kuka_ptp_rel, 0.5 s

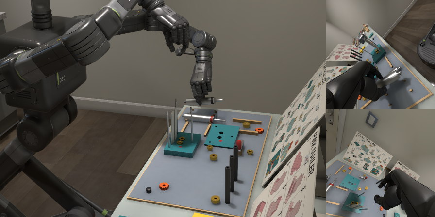R joints 118 12 -78 92 74 -105 86, 482 15 356, 3 0 -100, 98 -18 3, 10, tips 15 29 124, 16 64 125, 6 44 74, -10 40 66, -22 39 60. L joints 89 58 -93 93 120 -57 -73, 495 229 80, 17 -4 -98, 4 100 -3, 10, tips 15 -29 124, 16 -64 125, 7 -44 66, -10 -41 58, -22 -41 53. Torso joints 251. Base. Camera 895 -1253 821, -31 84 -45, 94 32 -6

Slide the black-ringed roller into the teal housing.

R: PTP_REL {A1 -0.15, A2 -0.02, A3 -0.08, A4 -0.01, A5 -0.09, A6 0.09, A7 0.01}
R: GRIP(10.5)
L: PTP_REL {A1 3.39, A2 3.70, A3 0.01, A4 16.61, A5 -13.52, A6 15.07, A7 5.23}
L: GRIP(0.0)
L: SET_middle({middle_x 0.0, middle_y -1.0, middle_z -1.7})
L: SET_ring({ring_x -0.5, ring_y -2.6, ring_z -2.3})
L: SET_little({little_x -0.2, little_y -0.8, little_z -1.2})
SET_torso({t1 0.8})
